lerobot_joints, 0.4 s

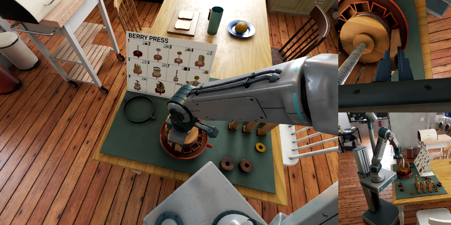R joints -24 19 63 132 -26 42 -15, 121 340 212, 0 0 -100, -87 -50 1, 10. Torso joints 520. Base. Head 52 61. Camera -37 202 764, 30 38 -87, 79 -61 0
{"j1.pos": -23.8, "j2.pos": 19.2, "j3.pos": 63.1, "j4.pos": 132.3, "j5.pos": -25.7, "j6.pos": 41.9, "j7.pos": -14.6, "grip.pos": 9, "t1.pos": 520.0, "forward.pos": 0.0, "left.pos": 0.0, "turn_left.pos": 0.0, "pan.pos": 52.2, "tilt.pos": 60.9}

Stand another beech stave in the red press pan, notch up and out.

{"j1.pos": -27.9, "j2.pos": 21.9, "j3.pos": 58.9, "j4.pos": 133.4, "j5.pos": -30.0, "j6.pos": 39.0, "j7.pos": -10.9, "grip.pos": 0, "t1.pos": 520.0, "forward.pos": 0.2, "left.pos": 0.0, "turn_left.pos": 0.0, "pan.pos": 52.2, "tilt.pos": 60.8}
